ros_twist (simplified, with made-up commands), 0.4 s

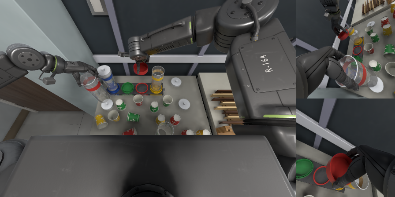R 546 46 214, -5 8 -100, 97 -21 -6, 80, tips 12 -7 104, 18 85 105, 4 85 105, -10 81 102, -23 80 90. L 415 286 259, 0 0 -100, -61 79 0, 75, tips 12 8 104, 18 -82 106, 4 -78 106, -10 -76 102, -23 -76 91. Base. Head 0 63. Camera 117 2 646, 45 0 -89, 0 -100 0

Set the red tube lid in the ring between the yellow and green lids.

right_twist: {linear: {x: 0.012, y: 0.015, z: -0.242}, angular: {x: -0.10, y: -0.05, z: 0.21}}
right_gripper: {position: 0.065}
right_thumb: {thumb_x: 0.000, thumb_y: 0.000, thumb_z: 0.000}
right_index: {index_x: 0.000, index_y: 0.000, index_z: 0.000}
right_middle: {middle_x: 0.000, middle_y: 0.000, middle_z: 0.000}
right_ring: {ring_x: 0.000, ring_y: 0.000, ring_z: 0.000}
right_little: {little_x: 0.000, little_y: 0.000, little_z: 0.000}
left_twist: {linear: {x: 0.000, y: 0.000, z: 0.000}, angular: {x: 0.00, y: 0.00, z: 0.00}}
left_gripper: {position: 0.060}
left_thumb: {thumb_x: 0.000, thumb_y: 0.000, thumb_z: 0.000}
left_index: {index_x: 0.000, index_y: 0.000, index_z: 0.000}
left_middle: {middle_x: 0.000, middle_y: 0.000, middle_z: 0.000}
left_ring: {ring_x: 0.000, ring_y: 0.000, ring_z: 0.000}
left_little: {little_x: 0.000, little_y: 0.000, little_z: 0.000}
cmd_vel: {linear: {x: 0.000, y: 0.000}, angular: {z: 0.000}}
head: {pan: 0.00, tilt: 0.00}
